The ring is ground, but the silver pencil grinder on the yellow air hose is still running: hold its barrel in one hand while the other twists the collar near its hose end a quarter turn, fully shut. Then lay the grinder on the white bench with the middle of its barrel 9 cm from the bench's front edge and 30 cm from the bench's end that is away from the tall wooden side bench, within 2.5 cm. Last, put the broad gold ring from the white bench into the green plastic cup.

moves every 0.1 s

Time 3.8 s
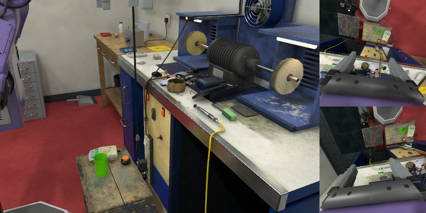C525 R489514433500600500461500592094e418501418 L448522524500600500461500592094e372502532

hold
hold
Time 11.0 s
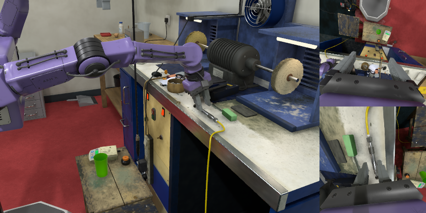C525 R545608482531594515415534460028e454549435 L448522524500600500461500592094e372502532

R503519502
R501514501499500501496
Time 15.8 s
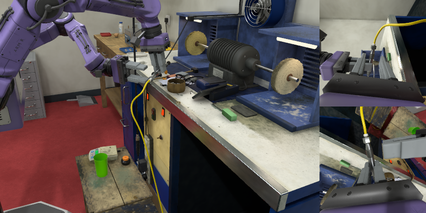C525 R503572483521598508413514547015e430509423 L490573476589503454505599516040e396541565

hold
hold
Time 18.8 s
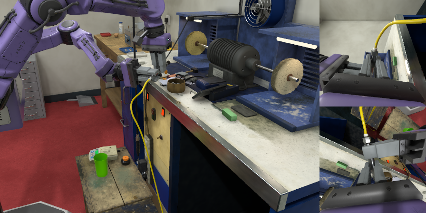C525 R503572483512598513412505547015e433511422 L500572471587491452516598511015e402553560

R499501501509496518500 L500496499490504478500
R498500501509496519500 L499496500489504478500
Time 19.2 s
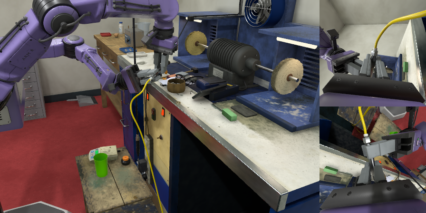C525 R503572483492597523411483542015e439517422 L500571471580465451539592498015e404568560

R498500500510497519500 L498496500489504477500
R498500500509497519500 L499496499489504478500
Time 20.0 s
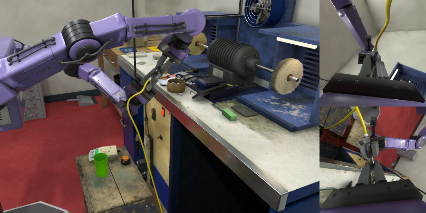C525 R502572483453580538424442528015e451537429 L499570471548423458575561473015e408583539

R498499502505499508500
R498499502 L499498501
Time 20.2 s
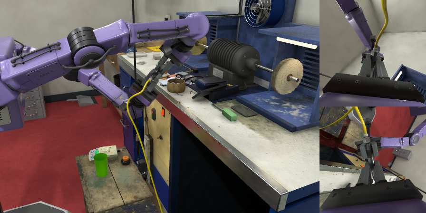C525 R502572483449576540427437525015e452541431 L499570471542418460578555470015e408585533

R498499501501500502500
hold
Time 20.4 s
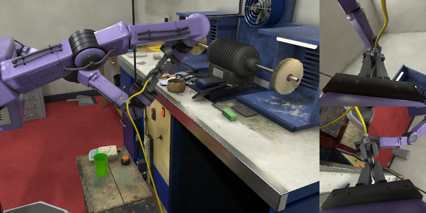C525 R502572484448575541427436525015e453542431 L499570472541418461579554470015e408585533

hold
hold
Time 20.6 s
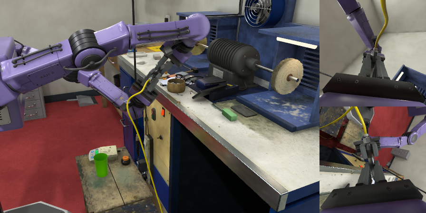C525 R502572484448575541427436525015e453542431 L499570472541418461579554470015e408585532

L500499500499500500521
hold
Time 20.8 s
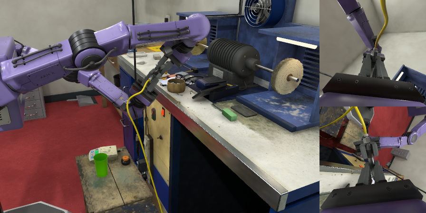C525 R502572483448575541427436525015e453542431 L499570471541418461579554470015e408585532

hold
hold
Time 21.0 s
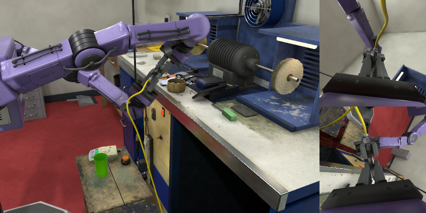C525 R502572483448575541428436525015e453542431 L499570471541418461579554470015e408585532

hold
hold
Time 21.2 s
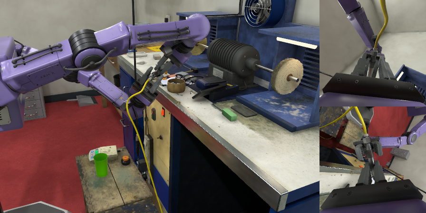C525 R502572484447574541428435525015e453542431 L499569472541418461579554470036e408585532

L499500500
L497505502
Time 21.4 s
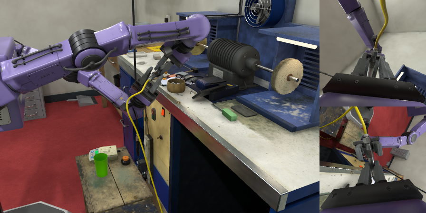C525 R502572484447574541428435525015e453542431 L499569472541417462579554469036e408585532

R500500500 L495510506
R502502497499499498500 L494516512499499501500
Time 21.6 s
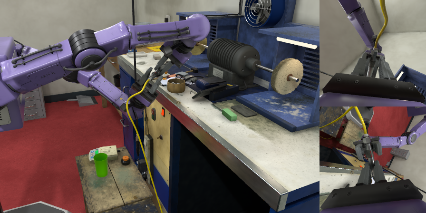C525 R502572484448574541428435525015e453542431 L498571472541417462579554469036e408586533

R504506494497497496500 L496518518497499504500
R509511487495494491500 L505513524494499509500
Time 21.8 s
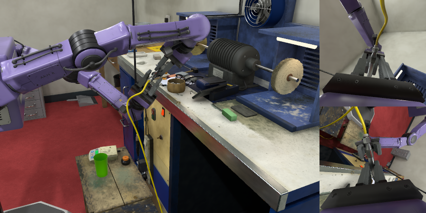C525 R502572483448576540427437525015e453542431 L498574474543418463578554469036e407587535

R513515482492492487500 L516504527490499514500
R519519477491490483500 L525497530487498517500e498499516
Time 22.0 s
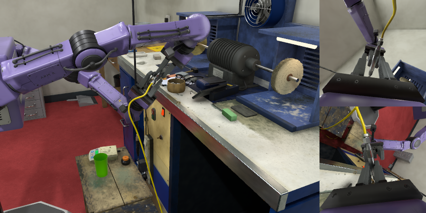C525 R504575481451580536422442524015e453542432 L499575479548419466575558467036e407587538

R523520474490488481500 L530493530486497519500e498498515
R527521474491488480500 L532493530485497520500e498497514
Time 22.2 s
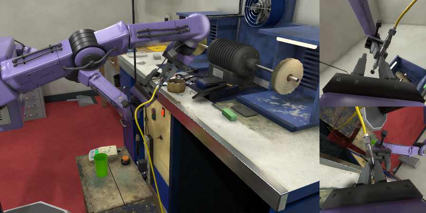C525 R507578477458586528415451522015e453542432 L504574483556422473569562464036e407587540

R531521475491487479500 L533495531485498521500e499494514
R533522477491487479500 L532496532485497521500e499495514
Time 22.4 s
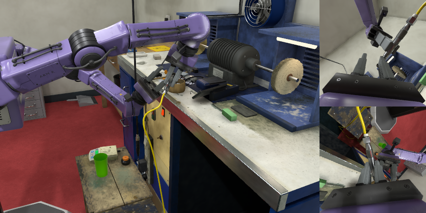C525 R512581473466591522409462518015e453541431 L509573488565427480562567459036e407586542

R536520479492487479500 L530499529485498521500
R540522475492488478500 L529500536484496521500
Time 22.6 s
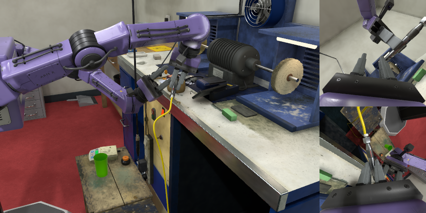C525 R517584470475595517404473512015e453542432 L513573491574434485554571454036e406585544

R542522476493487478500 L528502535485495521500
R544519481496487478500 L524507526485497521500
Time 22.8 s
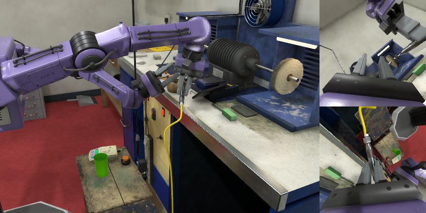C525 R523588466485598511401484506015e453543431 L518573497581442492547572449036e406584547

R545518483497487478500 L522509524485497521500
R545517484498487477500 L520511523485497521500
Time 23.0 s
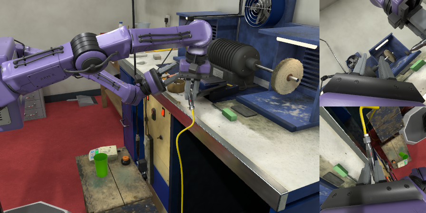C525 R530591463496600508400496499015e454544430 L522575501587451498539573444036e406584548

R546518485499487477500 L518512522485497521500
R545517485500487477500 L516513521485498521500e498500507
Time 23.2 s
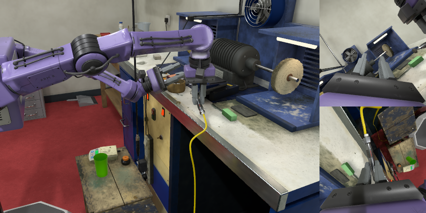C525 R537594460507599507401508492015e454544428 L525577505592462503532572439036e406583549

R544516485501486478500 L513514519485498521500
R542515485501486478500 L511516517485498521500
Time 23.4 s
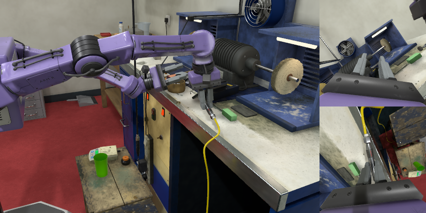C525 R544597458518598508403520485015e455545426 L528579508596473507524570433036e405583550

R541515485502486478500 L508517516485498521500
R538515486503486478500 L506518514485498521500
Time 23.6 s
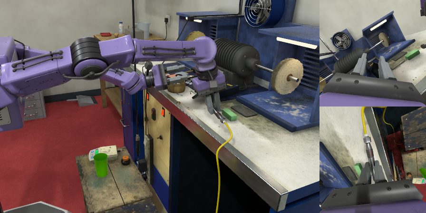C525 R551600455529595510408530477015e455546422 L529581510598485509517567428036e405583551

R534513486504487480500 L503518512485497521500
R526510489504490483500e501501478 L501518511485497521500
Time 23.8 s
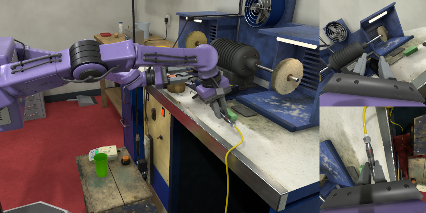C525 R556602453538591514414541471015e456546418 L530584512599497511511563423036e405582552

R518506493503493487500 L498518509485497522503
R510502496502496492500 L496519507485498522500
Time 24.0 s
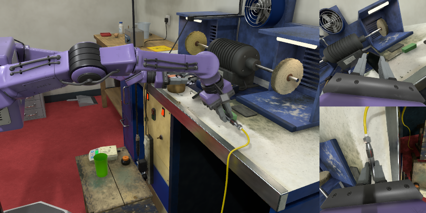C525 R560604451545588518419548468015e456547415 L530587514599509513505557418038e405580553

R505500498 L493518505485498521500
L491517503485498521500
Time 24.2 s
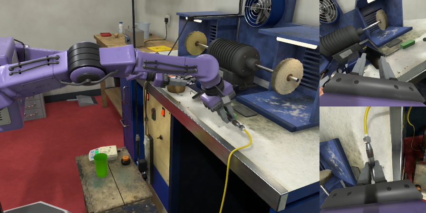C525 R561604451547586520421551467015e456547414 L530590515597521513500551414039e405579553

L489516501485498521500
R500499500 L487515500485498522500e501492501
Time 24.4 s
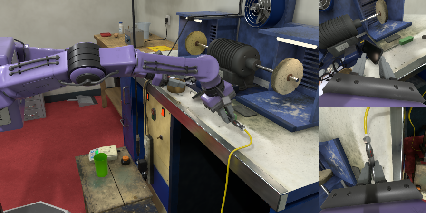C525 R561604451547586520421551467015e456547414 L528593515594533512496544410039e405577554

L484513498485498522500e501494500
L482513497485497522500
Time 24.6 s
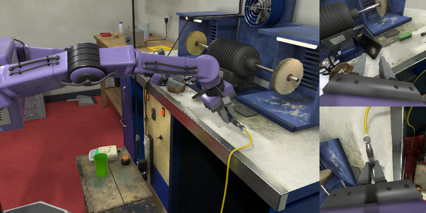C525 R561604451547586520421551467015e456547414 L526595515589545510492535407039e406576554

L480511495484497521500
L478509493485497521500
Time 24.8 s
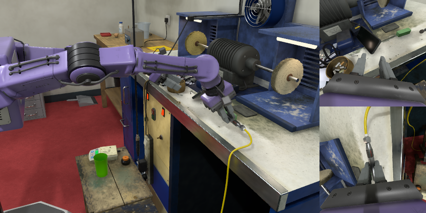C525 R561604451547586520421551467015e456547414 L523597515583556507490527404039e406575554

L476507492485498521500
L475504491485498520500
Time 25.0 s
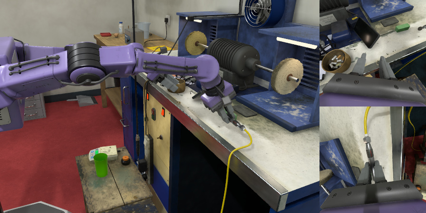C525 R561604451547586520421551467015e456547414 L519598514576565503489517402039e406574554

L476503490486498519500
L480501491489498516500
